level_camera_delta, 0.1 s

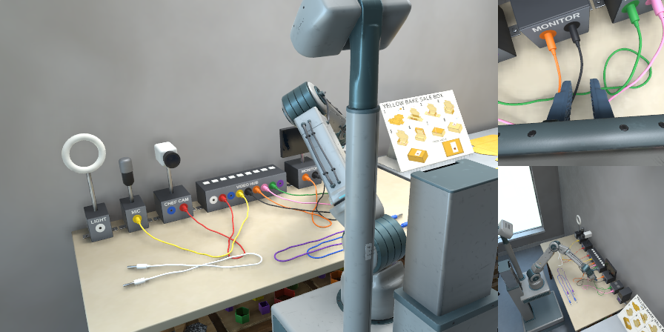R 250 597 1506, -9 87 49, 98 0 19, 23. Base. Camera 703, -2 35 94, 100 6 0

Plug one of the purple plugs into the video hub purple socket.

R511495447498528500500 B500500500
